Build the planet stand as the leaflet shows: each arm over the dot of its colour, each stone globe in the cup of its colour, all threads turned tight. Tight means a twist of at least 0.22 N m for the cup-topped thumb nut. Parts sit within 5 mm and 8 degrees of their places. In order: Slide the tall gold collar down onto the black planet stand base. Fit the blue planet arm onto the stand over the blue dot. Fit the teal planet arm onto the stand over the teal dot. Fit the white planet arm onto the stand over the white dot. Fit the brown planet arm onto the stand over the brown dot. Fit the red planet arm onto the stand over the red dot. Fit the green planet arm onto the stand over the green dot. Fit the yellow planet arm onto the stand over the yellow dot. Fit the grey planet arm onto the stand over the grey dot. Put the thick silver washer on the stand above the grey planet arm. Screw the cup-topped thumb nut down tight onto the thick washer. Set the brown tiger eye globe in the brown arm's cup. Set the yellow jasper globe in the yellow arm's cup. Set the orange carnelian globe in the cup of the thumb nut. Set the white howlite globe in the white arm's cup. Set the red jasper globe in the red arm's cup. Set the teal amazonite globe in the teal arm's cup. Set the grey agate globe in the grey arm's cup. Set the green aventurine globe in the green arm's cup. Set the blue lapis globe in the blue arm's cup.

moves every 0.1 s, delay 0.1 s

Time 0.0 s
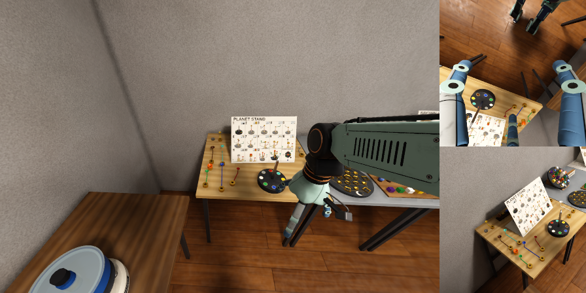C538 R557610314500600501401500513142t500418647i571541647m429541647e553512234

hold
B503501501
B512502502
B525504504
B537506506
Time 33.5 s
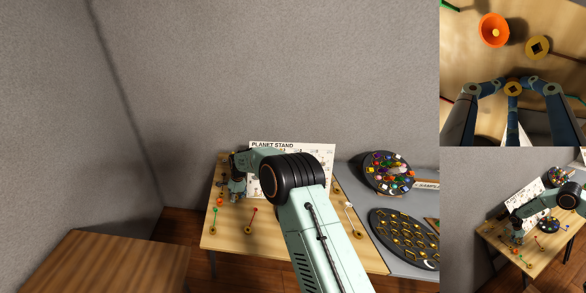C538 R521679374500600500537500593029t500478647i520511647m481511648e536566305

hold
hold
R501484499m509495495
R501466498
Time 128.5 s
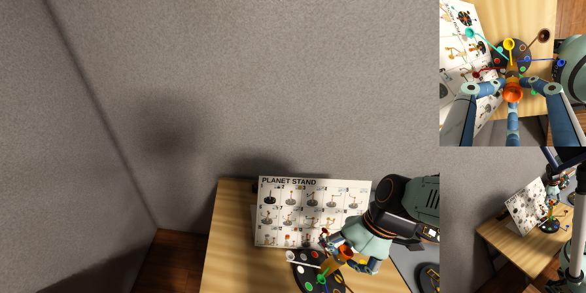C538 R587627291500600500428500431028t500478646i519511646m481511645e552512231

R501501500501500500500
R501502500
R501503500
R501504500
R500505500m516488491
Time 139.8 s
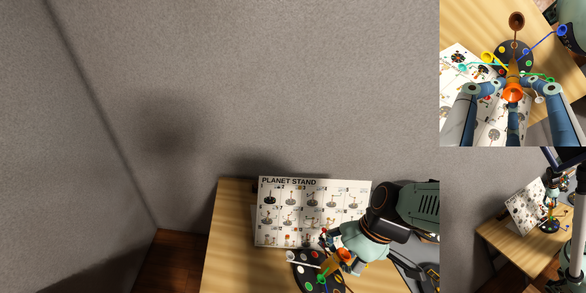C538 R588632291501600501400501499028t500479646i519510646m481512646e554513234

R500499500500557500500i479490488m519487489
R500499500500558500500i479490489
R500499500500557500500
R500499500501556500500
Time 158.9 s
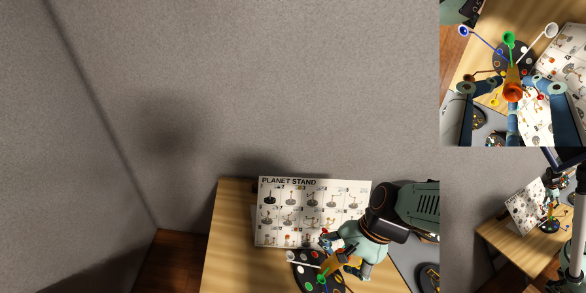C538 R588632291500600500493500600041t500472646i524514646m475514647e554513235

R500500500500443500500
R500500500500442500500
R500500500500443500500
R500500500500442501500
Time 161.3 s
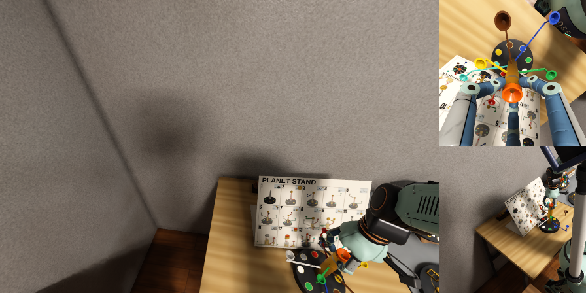C538 R588633291500600501402500520027t500478646i518509646m482512646e554513235

R501501500500557500500
R501501500499556500500t500524488m527479481
R500501500499556500500
R500501499500553500500
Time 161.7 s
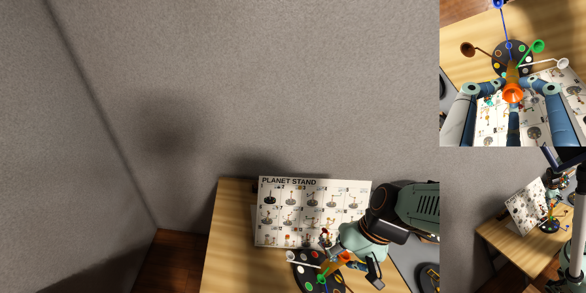C538 R588633291500600501449499586027t500479646i519509646m483513646e555513235

R500501499500533500500i470488481m526478480
R500501499500512500500
R500501499500502500500
Rm526476480
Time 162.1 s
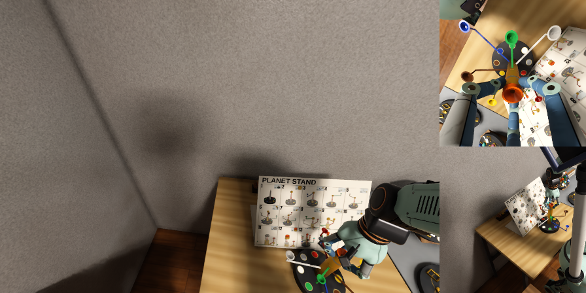C538 R588633291500600501498499600027t500479646i519509646m483513646e554513235

hold
R500501500500502500500
R500502500500514500500
R500503500500526500500
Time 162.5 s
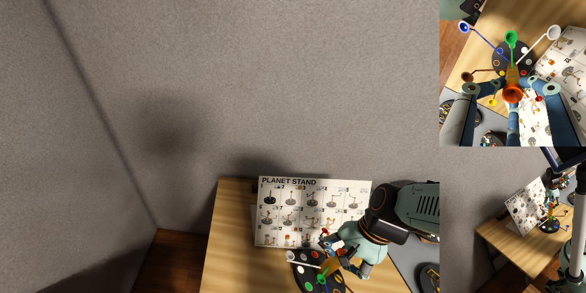C538 R588633291500600501499499600027t500479646i518509646m482512646e554513235

R500503500500532500500i469489481m525476480
R500503500499533500500
R500503500499533500500
R500503499500534500500
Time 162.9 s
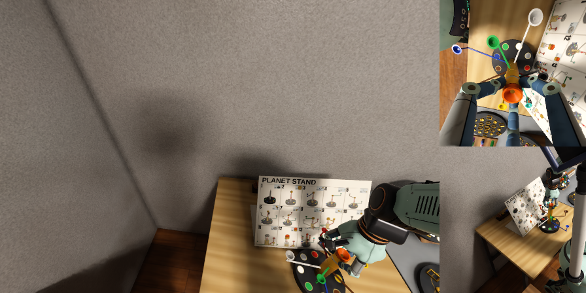C538 R588633292500600501541499591027t500479646i518510646m482512646e555513236

R500502499500534500500
R500502499500531500500m525475480
R500503499500520500500
hold
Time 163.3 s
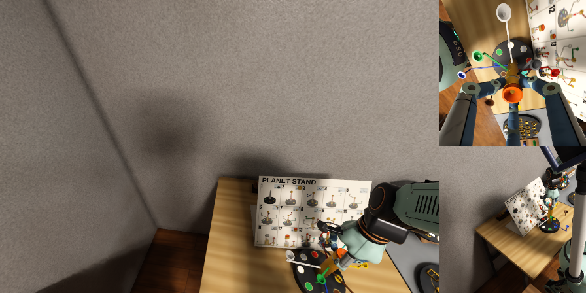C538 R588633291500600500579499561027t500479646i518510646m482512646e555513235

hold
R500503500500516501500
R500503500500532500500i469490481m524474480
R500503500500537500500
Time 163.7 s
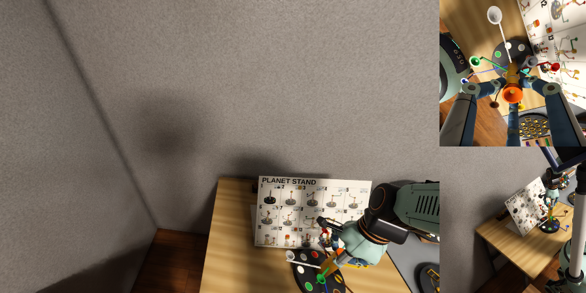C538 R588633292500600501587500549026t500479646i518510646m482512646e555513236

R500503500500535500500
R500503500500523500500
Ri468493481m524473480
hold
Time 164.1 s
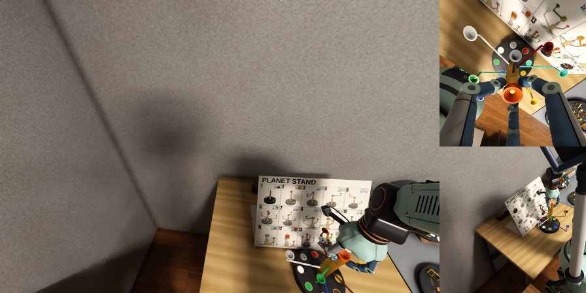C538 R588633292500600501600500505026t500479646i519508646m483513646e555513236

hold
R500503500500511500500i467495482m522472481
R500503500500519500500
R500503500500514500500
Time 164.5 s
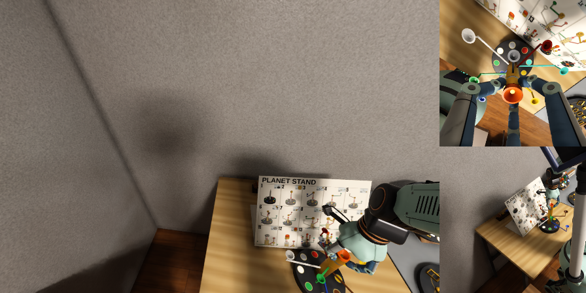C538 R588633292500600501600500499026t500479646i519508645m483513646e555513236

Ri467496482m522471480
hold
R501503500500502500500i466497482
R500500500500500500500
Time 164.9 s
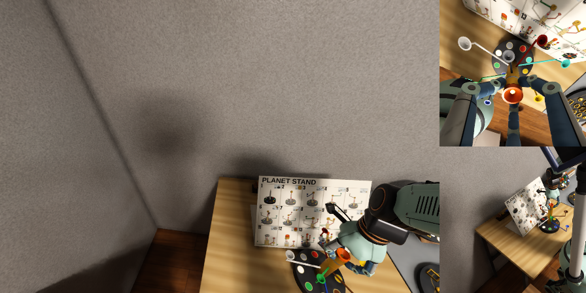C538 R588633292500600501599500488026t500479646i519508645m483513646e555513236

hold
Ri466498482m521470480
hold
Rt501520490i471494484m523476482
R500502500500497500500t500509497i487499496m509488495
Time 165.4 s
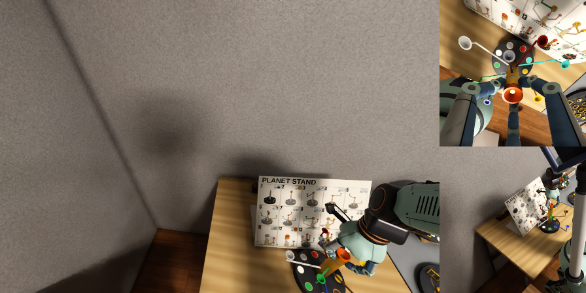C538 R588633291500600501599500489027t500479646i519508646m482512646e554513235

R501503500500490500500t500499500i501500500m499500500
R501502500499485500500t500497500i502501500m498501500
R500501500499483500500t500496500i504502500m496503500
R500500500500488500500t500493500i506505500m494504500
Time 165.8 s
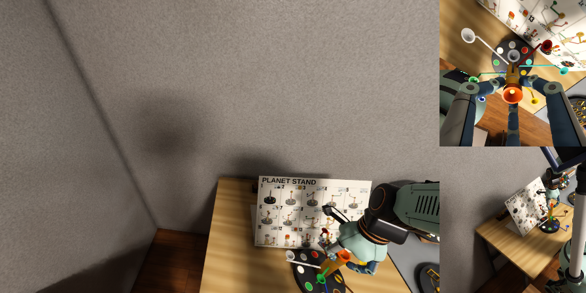C538 R588634291500600500600500506032t500476646i521509646m480513646e555513236

Ri506506500m493503500
Rt500496500i504504500m495501500
Ri501502500
R500499500t500498500i501502500m498500500
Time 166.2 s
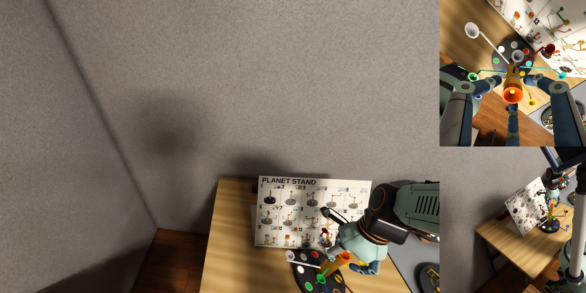C538 R588633291500600501599499513045t500470646i527514646m474516646e555513236

R500491500
R500481500
R501476505
R502476514
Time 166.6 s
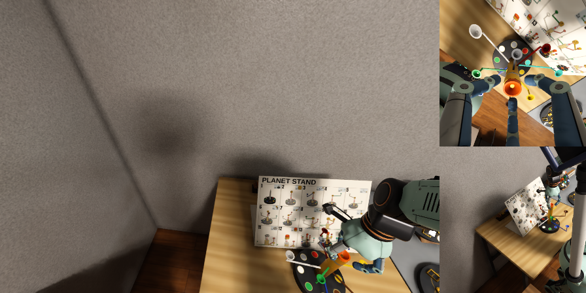C538 R588628292500600501599499513048t500468646i527516646m472516646e553512233

R503474529
R503471544
R500471553499498501500
R496472557499495501500
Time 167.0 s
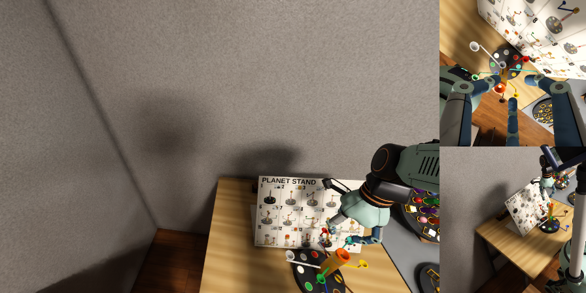C538 R589616306500600500599500514048t500468646i527516646m472516646e554513235

R492476558500490500500
R487479559500484500500
R483484559500480501500
R479489559500477501500
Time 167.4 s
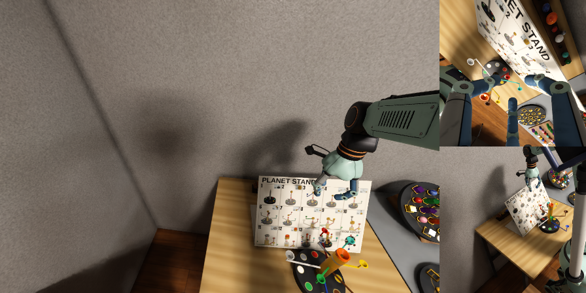C538 R585605332500600499595500532048t500468646i527516646m472516646e559517251

R475498557501476501500
R471507555501475501500
R468518552501474501500
R468527547501473501500
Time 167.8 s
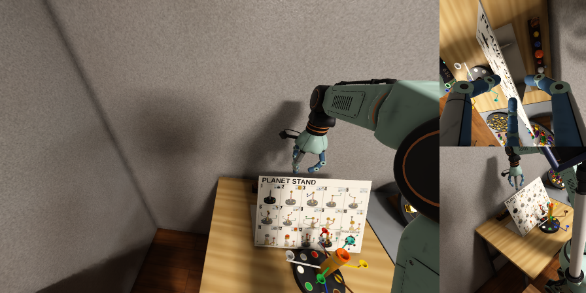C538 R573605356500600498577502564048t500468646i527516646m472516646e560526271

R470537542501473501500
R472544537501474501500
R475550532502474501500
R479554528502474501500
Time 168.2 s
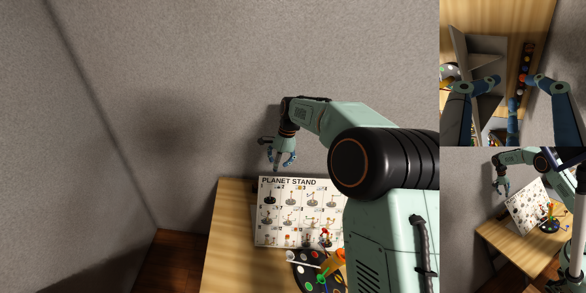C538 R561621374499600498546502589048t500468646i527516646m472516646e557540288

R483557524502475500500
R485558521501477500500
R489557518501479501500
R492554515501482501500
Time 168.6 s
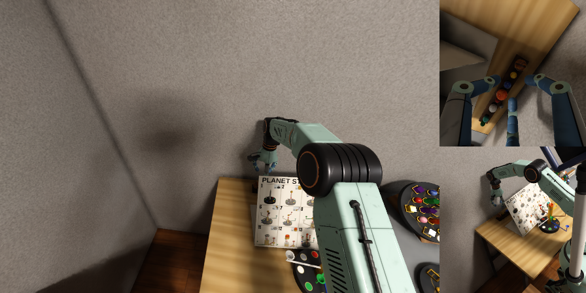C538 R553646384500600499512501599048t500468646i527516646m472516646e553556301

R496543511501487500500
R498530507501493500500
R499515503501497500500
R500505501
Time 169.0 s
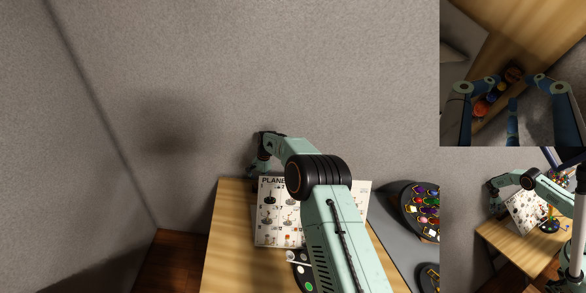C538 R551662389499600499495501600048t500468646i527516646m472516646e552569308

hold
hold
R500509499
R499519499
R498523499
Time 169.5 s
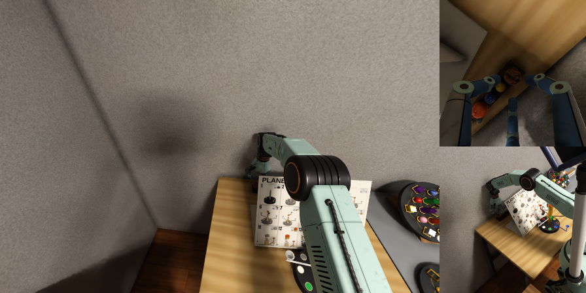C538 R551664389500600500494500600048t500468646i527516646m472516646e552570308

R499521499
R500516500
R500510500
R500504500
